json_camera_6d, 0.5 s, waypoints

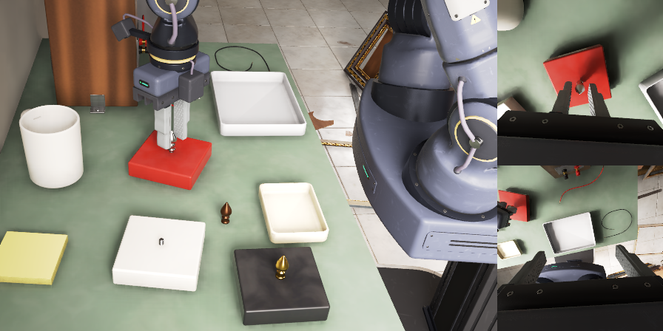R -18 -395 901, -9 81 58, 0 -58 81, 110. L -115 -46 845, -8 81 58, 58 -43 69, 26. Camera 1320, 9 -81 -58
{"right": {"position": [-0.018, -0.395, 0.901], "rotation": [-0.996, -0.071, -0.049, 0.001, -0.583, 0.812], "gripper": 0.110}, "left": {"position": [-0.115, -0.046, 0.845], "rotation": [-0.809, -0.394, 0.436, 0.581, -0.429, 0.691], "gripper": 0.026}}

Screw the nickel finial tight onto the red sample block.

{"right": {"position": [-0.019, -0.394, 0.901], "rotation": [-0.996, -0.072, -0.050, 0.001, -0.583, 0.812], "gripper": 0.110}, "left": {"position": [-0.114, -0.045, 0.845], "rotation": [-0.821, -0.386, 0.421, 0.565, -0.436, 0.701], "gripper": 0.012}}
